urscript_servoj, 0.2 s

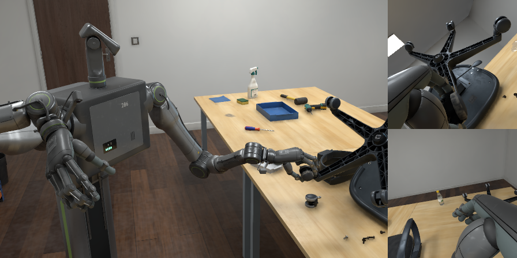R joints 24 103 135 64 -77 132, 552 -462 544, 62 35 -70, 48 -87 -1, 114, tips 18 -13 147, 25 124 148, 5 125 149, -15 125 145, -33 123 122. L joints 15 25 108 -22 -59 35, 711 493 206, 52 41 -74, -71 -26 -65, 46, tips 19 -22 148, 28 -83 149, 7 -89 148, -12 -51 67, -26 -49 61. Torso joints 754. Camera 1220 -1024 963, -55 77 -33, 82 57 -4
servoj([0.4260, 1.7910, 2.3600, 1.1119, -1.3389, 2.3020]) # right
rq_move(0) # right
set_thumb([0.018, -0.013, 0.147]) # right
set_index([0.025, 0.124, 0.148]) # right
set_middle([0.005, 0.125, 0.149]) # right
set_ring([-0.015, 0.125, 0.145]) # right
set_little([-0.033, 0.123, 0.122]) # right
servoj([0.2551, 0.4436, 1.8922, -0.3889, -1.0352, 0.6044]) # left
rq_move(151) # left
set_thumb([0.019, -0.022, 0.148]) # left
set_index([0.028, -0.083, 0.149]) # left
set_middle([0.007, -0.089, 0.148]) # left
set_ring([-0.012, -0.051, 0.067]) # left
set_little([-0.026, -0.049, 0.061]) # left
set_torso([0.754])

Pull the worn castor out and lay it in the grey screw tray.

servoj([0.4198, 1.7986, 2.3591, 1.1124, -1.3292, 2.3053]) # right
servoj([0.3227, 0.4252, 1.8352, -0.2184, -1.0302, 0.3385]) # left
rq_move(185) # left
set_thumb([0.024, -0.060, 0.137]) # left
set_index([0.025, -0.058, 0.141]) # left
set_middle([0.007, -0.070, 0.143]) # left
set_little([-0.025, -0.049, 0.061]) # left
